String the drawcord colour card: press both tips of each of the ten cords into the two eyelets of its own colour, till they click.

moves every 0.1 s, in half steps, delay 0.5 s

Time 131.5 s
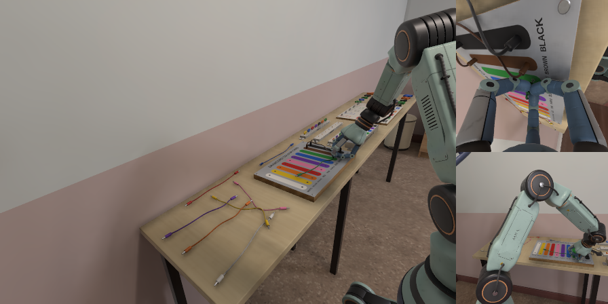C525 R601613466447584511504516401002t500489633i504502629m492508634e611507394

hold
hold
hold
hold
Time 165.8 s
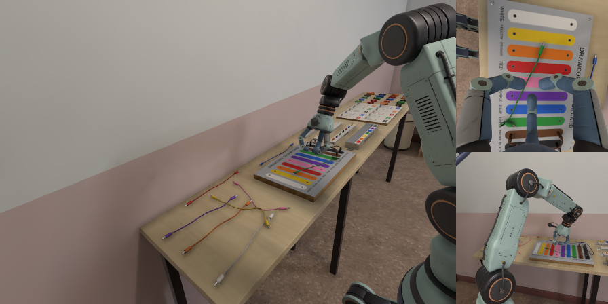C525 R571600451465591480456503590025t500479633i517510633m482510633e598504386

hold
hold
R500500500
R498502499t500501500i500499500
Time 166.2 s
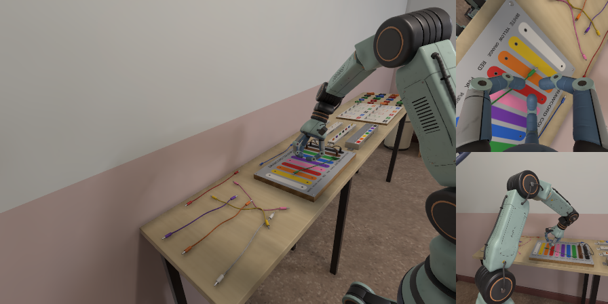C525 R561603446455586474422477558025t500479633i517510633m482510633e597506388

R489512495499500502500t500505497i494496496m506497496
R481524490499498502500t500503500i498498500m502499500
R476534489t500506497i492496496m507496496
R476540489t500499501i501501501m499501502
R486534493t500499501m499501502
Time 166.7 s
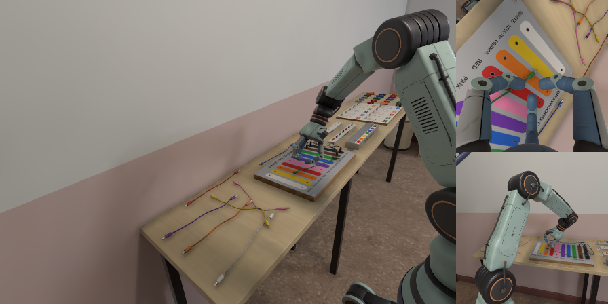C525 R560605446454585474420474554025t500480633i518510633m482510633e596506388

R495524497i503502502
R500512500
R500504500
hold
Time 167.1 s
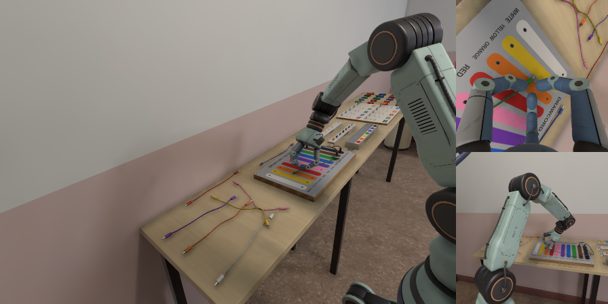C525 R556611444454585473420474554013t500485631i512507630m487507630e595507390

Rt500499500m498500500
Rt500505500i496498500m503497500
hold
Ri496497500
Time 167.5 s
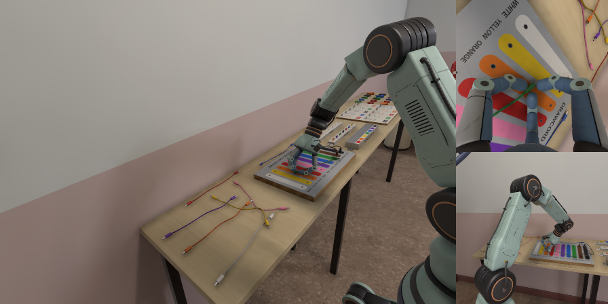C525 R554615443454585473420473554018t500483632i515509632m486509632e594509392

Rt500504500i496497500m504497500
Rt500504500i496497500m504497500
Rt500499500i496498500m499500500
Ri496498500
Rt500502499i499500500m502498499
Rt500505498i497498498m505496497
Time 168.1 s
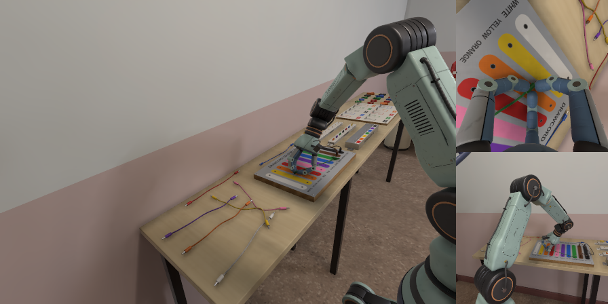C525 R554615443454585473420473554010t500488632i511507632m489507632e594509392

Rt500505498i497498497m506496497
Rt500505497i496498497m507495495
Ri498499499m506495496
Rt500504497i500500501m504495496
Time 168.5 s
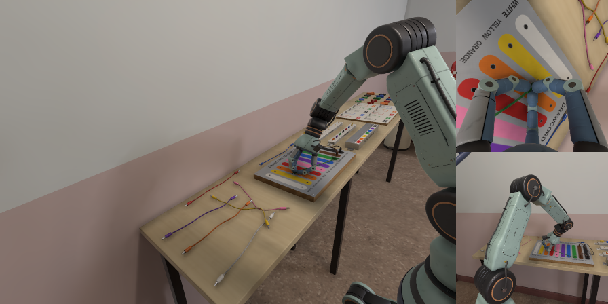C525 R554615443454585473420473554007t500488633i508504632m489507633e594509392

hold
Ri501501502m504494496
hold
hold
